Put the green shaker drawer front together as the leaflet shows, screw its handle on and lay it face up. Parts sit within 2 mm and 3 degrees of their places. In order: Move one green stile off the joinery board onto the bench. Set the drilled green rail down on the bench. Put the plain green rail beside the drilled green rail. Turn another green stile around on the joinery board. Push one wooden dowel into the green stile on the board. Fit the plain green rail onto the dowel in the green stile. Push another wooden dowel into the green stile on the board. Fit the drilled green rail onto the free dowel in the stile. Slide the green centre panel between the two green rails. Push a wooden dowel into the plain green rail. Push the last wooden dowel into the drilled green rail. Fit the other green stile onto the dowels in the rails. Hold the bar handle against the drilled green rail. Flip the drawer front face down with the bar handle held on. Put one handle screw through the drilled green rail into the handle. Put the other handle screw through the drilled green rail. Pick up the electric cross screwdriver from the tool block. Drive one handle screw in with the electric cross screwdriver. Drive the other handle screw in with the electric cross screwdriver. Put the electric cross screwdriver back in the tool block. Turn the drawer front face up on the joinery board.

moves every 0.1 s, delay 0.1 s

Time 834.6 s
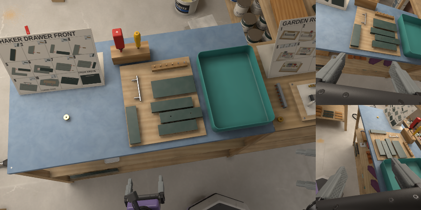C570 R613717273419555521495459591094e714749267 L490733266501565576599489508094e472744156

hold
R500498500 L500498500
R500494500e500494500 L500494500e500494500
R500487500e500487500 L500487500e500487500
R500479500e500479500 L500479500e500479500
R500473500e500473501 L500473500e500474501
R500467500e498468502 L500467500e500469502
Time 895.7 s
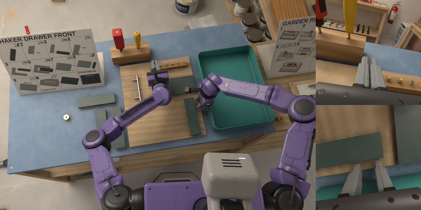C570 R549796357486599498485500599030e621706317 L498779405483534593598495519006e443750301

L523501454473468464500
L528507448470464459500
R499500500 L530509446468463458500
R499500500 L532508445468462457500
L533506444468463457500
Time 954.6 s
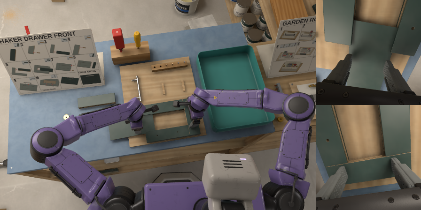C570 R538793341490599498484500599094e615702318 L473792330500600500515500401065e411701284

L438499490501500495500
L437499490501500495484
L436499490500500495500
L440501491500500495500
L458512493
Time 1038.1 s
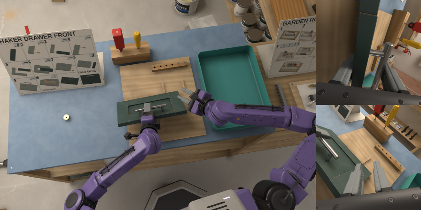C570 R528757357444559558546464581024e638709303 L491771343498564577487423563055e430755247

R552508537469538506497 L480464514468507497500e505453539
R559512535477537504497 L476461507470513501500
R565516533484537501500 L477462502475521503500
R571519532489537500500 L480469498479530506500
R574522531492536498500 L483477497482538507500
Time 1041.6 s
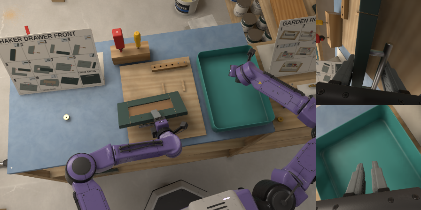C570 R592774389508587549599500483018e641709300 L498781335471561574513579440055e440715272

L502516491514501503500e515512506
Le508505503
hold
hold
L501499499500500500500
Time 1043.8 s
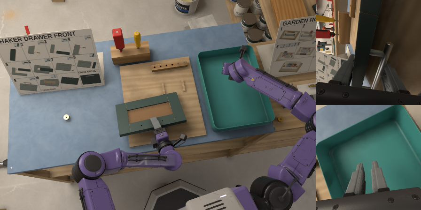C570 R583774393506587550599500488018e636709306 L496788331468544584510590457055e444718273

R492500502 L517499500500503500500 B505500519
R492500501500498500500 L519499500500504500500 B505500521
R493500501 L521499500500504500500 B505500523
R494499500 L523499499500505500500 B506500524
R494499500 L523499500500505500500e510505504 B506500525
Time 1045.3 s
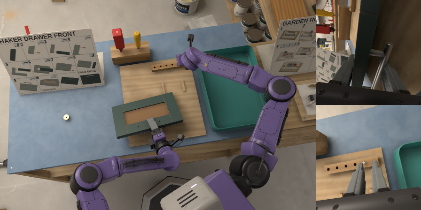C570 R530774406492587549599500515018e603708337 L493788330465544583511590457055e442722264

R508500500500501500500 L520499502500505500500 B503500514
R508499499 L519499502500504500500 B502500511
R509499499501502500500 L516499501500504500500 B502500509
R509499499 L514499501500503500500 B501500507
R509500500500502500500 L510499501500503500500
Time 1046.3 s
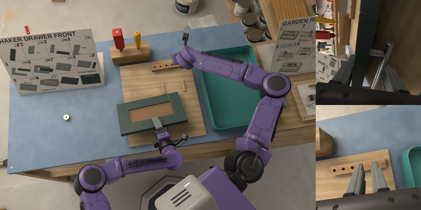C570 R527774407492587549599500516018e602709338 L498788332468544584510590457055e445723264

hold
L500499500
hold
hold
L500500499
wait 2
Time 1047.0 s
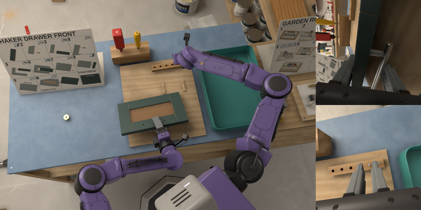C570 R528774407492587550599500515018e603709338 L499788332469544584509590457055e445723264

hold
hold
hold
hold
hold
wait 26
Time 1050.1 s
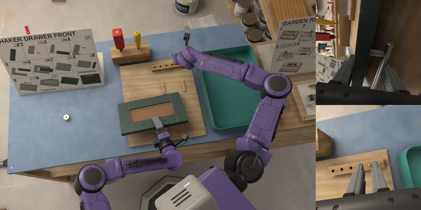C570 R528774407492587550599500515018e603709338 L499788332469544584509590457055e445723264

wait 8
R498518504
R497534508
R497542509
R497535508500499500500 L500499500
R499526505
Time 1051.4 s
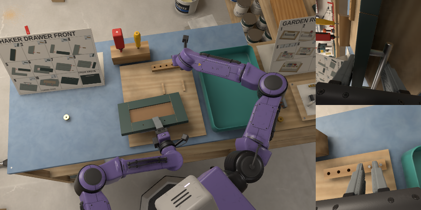C570 R527782409493587549599500515018e600711340 L499788332469544584509590457055e445723264

R499519502
R500512501
hold
hold
hold
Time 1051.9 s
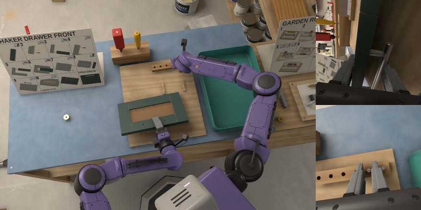C570 R527790411492587549599500516018e597713341 L499788332469544584509590457055e445723264

R500500499500500500482
hold
hold
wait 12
R500496500
R500491500
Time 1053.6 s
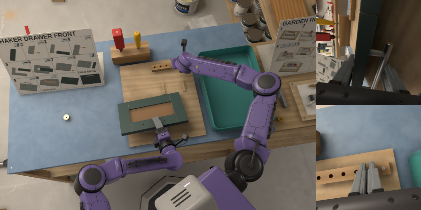C570 R527790411492587550599500516006e597713341 L499788332469544584509590457055e445723264

R500485500
R500478500
R500462500
R500444500
R499430498
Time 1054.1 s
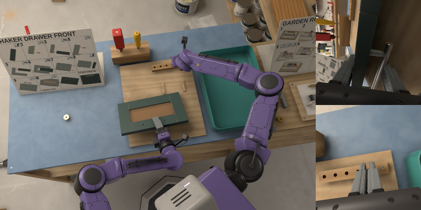C570 R527782411492586550599500516006e600709340 L499788332469544584509590457055e445723264

R497428494499500500500
R492438483497498500500
R485453470495495500500
R477471452493492499500
R471486438491490500500
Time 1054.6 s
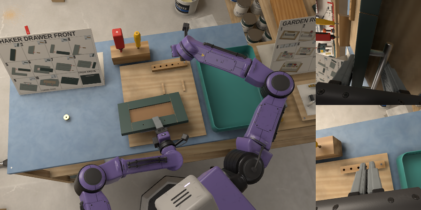C570 R524756405490588547598501519006e602703338 L499788332469544584509590457055e445723264

R466496428489488500500
R465500424488488500500e494499503
R464501423488487500500e489498505
R464502423488487500500
R464501423488487500500
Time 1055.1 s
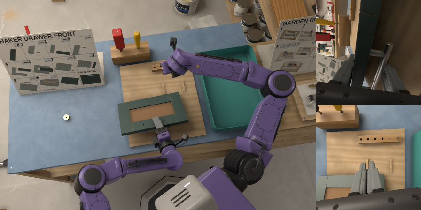C570 R510754376483593532594505535006e600702339 L499788332469544584509590457055e445723264

R465502422487487500500
R465501422487487500500
R465502422487487501500
R466503424488488501500
R469505430489489501500
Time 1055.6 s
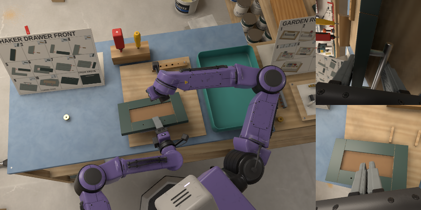C570 R495755345479597512586512549006e589699342 L499788332469544584509590457055e445723264

R478505451492492500500
R488503473
hold
hold
hold
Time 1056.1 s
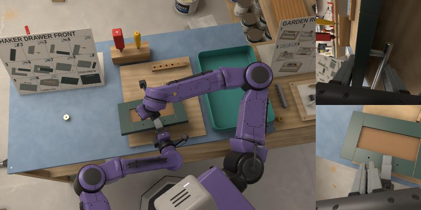C570 R488756330479598502582517555006e582698344 L499788332470544585509590457055e445723264

hold
hold
hold
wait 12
R495515501502500501500
R490530503503499501500
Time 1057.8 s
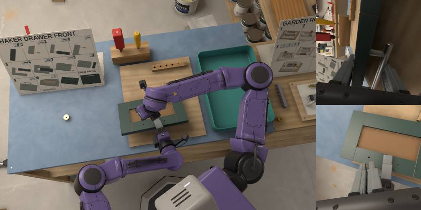C570 R488756330478598502581517555006e582698344 L499788332470544584509590457055e445723264

R487542504504499501500
R487541504
R491533501503500501500
R496523498
R499513497501500501500
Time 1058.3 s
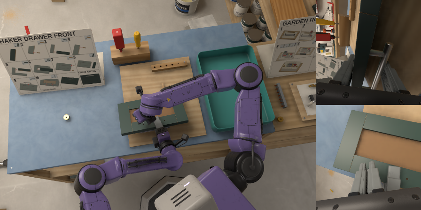C570 R483772331478597506581515557006e576703346 L499788332470544584509590457055e445723264

hold
hold
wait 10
R500500499
R500502498
R500503498
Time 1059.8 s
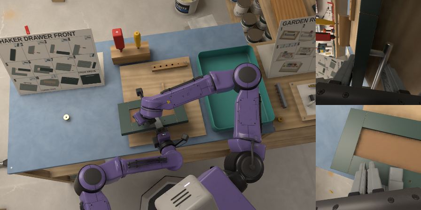C570 R483773330477597506581516557006e576704346 L499788332470544584509590457055e445723264

R501505498
R501505498
hold
hold
hold
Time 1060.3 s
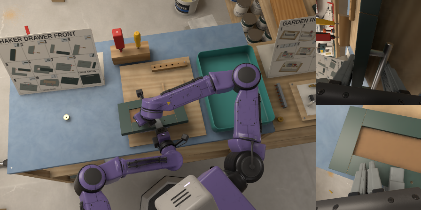C570 R484775330477597506581516557006e576704346 L499788332470544584509590457055e445723264

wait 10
R500503498
R500506497500500500511
R501507497
R500504498
hold
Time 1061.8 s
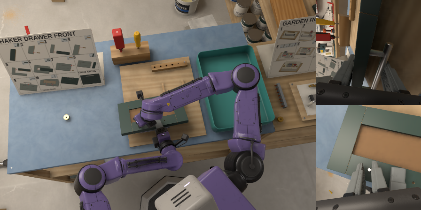C570 R484777329477597506581516557017e576705346 L499788332470544584509590457055e445723264

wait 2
R500498500
R500488505
R501478513501501500500
R511478529503504500500e520495497
R524486544505507500500
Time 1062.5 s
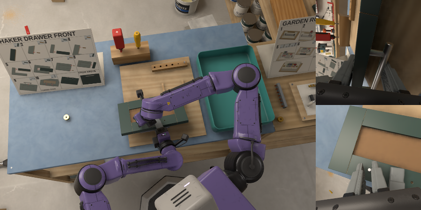C570 R484773331477597507581515557017e578703345 L499788332470544584509590457055e445723264

R536496557508510500500
R542501563509511500500
R544504566510512499500
R544504566510512499500
R544504567510512499500
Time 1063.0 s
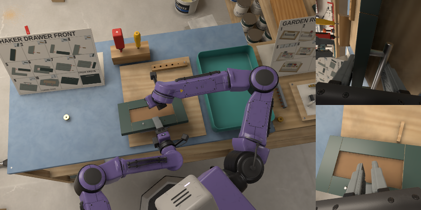C570 R499771355479596520588510546017e594705341 L499788332469544584509590457055e445723264

R545504567510512499500
R545503567510512499500
R545503567510512499500
R545503566510512499500
R545503567510512499500
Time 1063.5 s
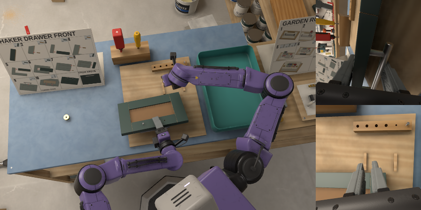C570 R517773382485592536595504531017e605708337 L499788332469544584509590457055e445723264

R545503566510512500500
R543503563510512500500
R531502545
R517501524
R506500508502502499500
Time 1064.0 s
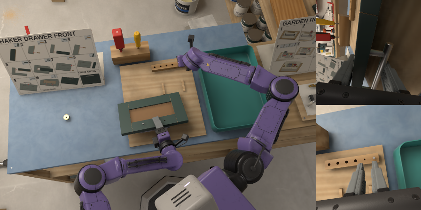C570 R534774407491587548599501517017e608709335 L499788332469544584509590457055e445723264

hold
hold
hold
hold
hold
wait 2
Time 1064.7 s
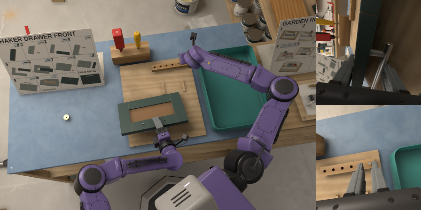C570 R535774408492587549599500515017e608709335 L499788332469544584509590457055e445723264

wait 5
R499502500
R498517505
R497533511
R498539512
R499534510
R499525505501499501500
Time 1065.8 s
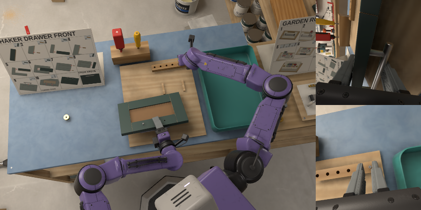C570 R534784411493587549599500515017e604710337 L499788332469544584509590457055e445723264

R500519502e496508503
R500512501e499507502
hold
hold
hold
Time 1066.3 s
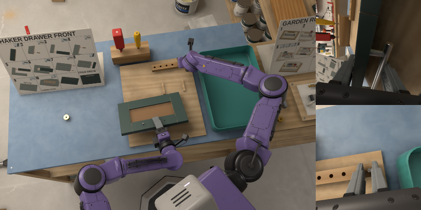C570 R534790412492586550599500516017e602713339 L499788332470544584509590456055e445723264

hold
R500500499500500500483
hold
hold
hold
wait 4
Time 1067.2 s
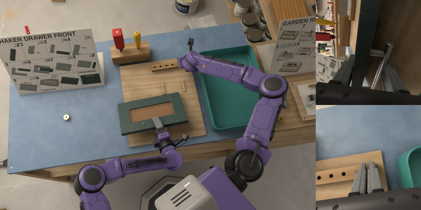C570 R534790412492586550599500516006e602713339 L499788332469544584509590457055e445723264

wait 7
R500496500
R500491500
R500485500
R499478500
R499460500
R499441499
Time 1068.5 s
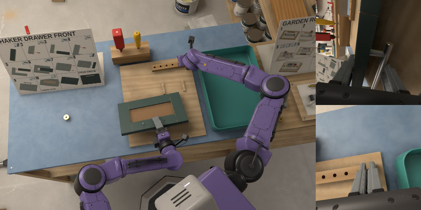C570 R534785412492586550599500516006e603712338 L499788332469544584509590457055e445723264

R499428497
R498428491498499500500
R493441476496496500500
R488458459494493500500
R483477440492490499500
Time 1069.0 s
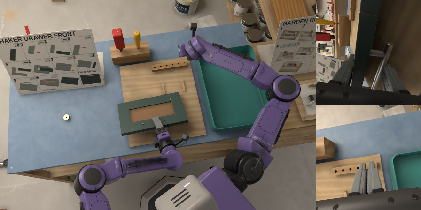C570 R533759408490587548598501518006e607707335 L499788332470544584509590457055e445723264

R480490427490487499500
R478498419488486500500
R477500416487485500500
R476501415487485500500
R476501415487485500500
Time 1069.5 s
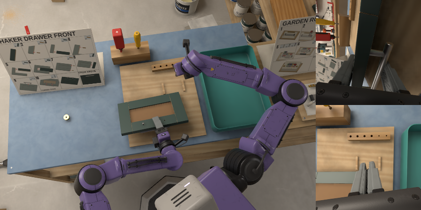C570 R524755378483593533593505535006e612707332 L499788332470544584509590457055e445723264

R477501414487485500500
R478502415487486500500
R478503417488486500500
R480505423489487501500
R486505445492490501500e488499507
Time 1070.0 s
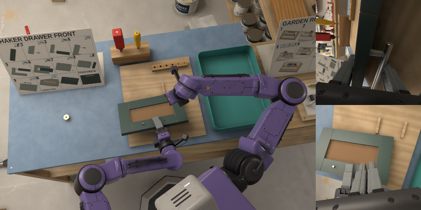C570 R513756341478597512583513554006e610704334 L499788332470544584509590457055e445723264

R493503469
hold
hold
hold
hold
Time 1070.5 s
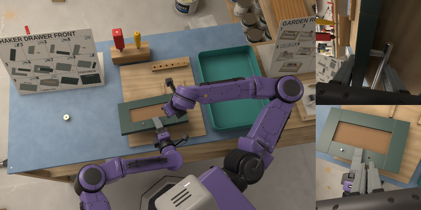C570 R512757333477597506581516557006e608705334 L499788332470544584509590457055e445723264

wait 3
R499499499
hold
hold
R500500500
hold
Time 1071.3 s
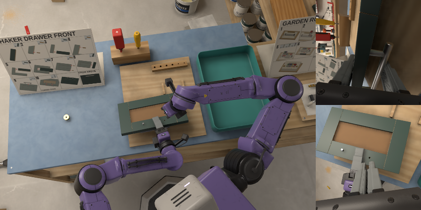C570 R511757333477597506581516557006e608705335 L499788332470544584509590457055e445723264

hold
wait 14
R495514502499501500500
R490529505498501500500
R487540507
R487541507498501501500
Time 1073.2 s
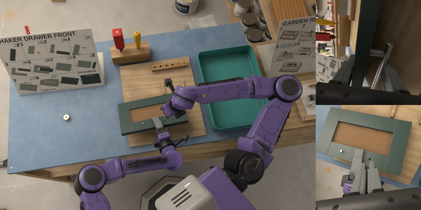C570 R510762334477597505581516556006e605705336 L499788332469544584509590457055e445723264

R492532504
R496523499
R499512497
hold
hold
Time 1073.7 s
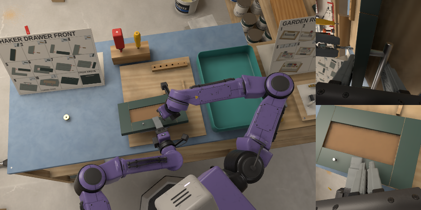C570 R507773335476597504581518555006e603707338 L499788332470544584509590457055e445723264

hold
hold
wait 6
R501500500
hold
R501501500500499500500
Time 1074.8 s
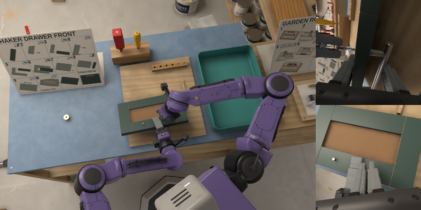C570 R507773335476597504581518555006e603707338 L499788332470544584509590457055e445723264

R501503499
R500504499
R500505498
R500505498
R501505498
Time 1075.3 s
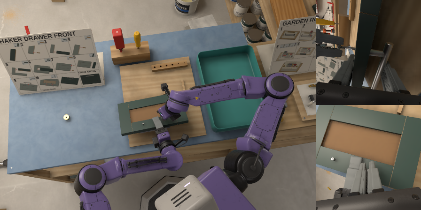C570 R507774335476597504581518556006e603707338 L499788332470544584509590457055e445723264

hold
hold
R500500499
hold
hold
hold
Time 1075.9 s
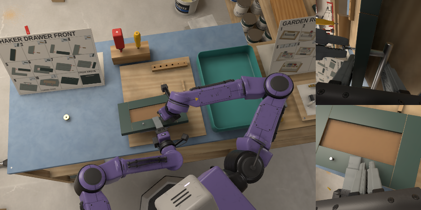C570 R507776335476597504581518556006e603708338 L499788332470544584509589456055e445723264

hold
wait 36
R500503498
R501506497501500500511
R501506497
hold
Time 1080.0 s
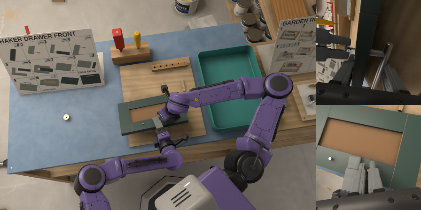C570 R507777334476597504581518556018e603708338 L499788332470544584509589456055e445723264

R500501499500500500500
hold
R500500499
R500498500
R499486504
R498471509
R497454511
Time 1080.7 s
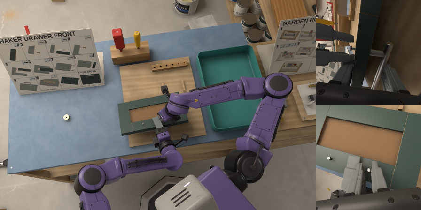C570 R507777334476597504581518556017e603708338 L499788332470544584509589456055e445723264

R495444511502501500507
R486448521506504501500
R475459534511507502510
R463474551517511502500
R455483563521513503509
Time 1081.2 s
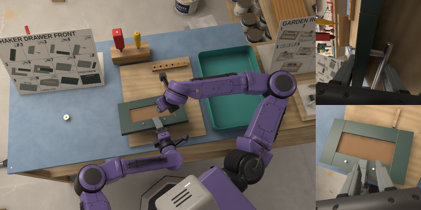C570 R504757342475596510583515554032e601702338 L499788332469544584509589456055e445723264

R451488569523515504500
R450490571524515505508
R450490571525515505500e444493509
R450490572525515505508
R450490571525515505500
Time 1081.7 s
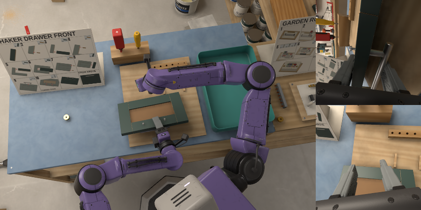C570 R483751372477585547593504538057e576695344 L499788332470544584509589456055e445723264

R450489571525515505509
R451489570526515505500
R454489566524514504500
R467491546518510503500
R482495524
